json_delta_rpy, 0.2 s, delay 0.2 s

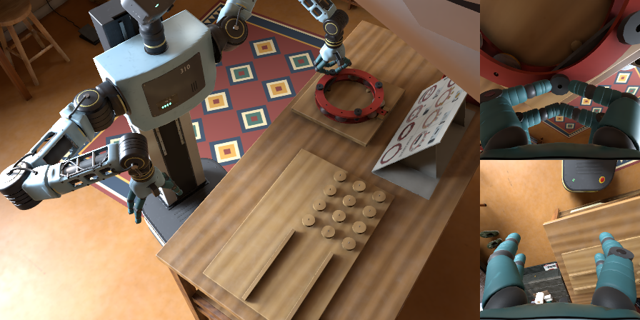R 355 -240 214, 0 0 -100, 0 100 0, 112, tips 19 -66 131, 19 66 131, -19 66 131, -19 -66 131. L 209 582 51, 1 1 -100, -45 -89 -1, 18, tips 19 17 107, 19 -18 108, -19 -5 107, -19 4 107. Base. Camera 1030 -386 1248, -49 31 -81, 62 78 -7

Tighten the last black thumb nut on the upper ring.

{"left": {"position": {"x": 6.2, "y": 2.3, "z": -0.1}, "rotation": {"roll": -0.1, "pitch": 0.1, "yaw": -21.5}, "grip": 0.03}}
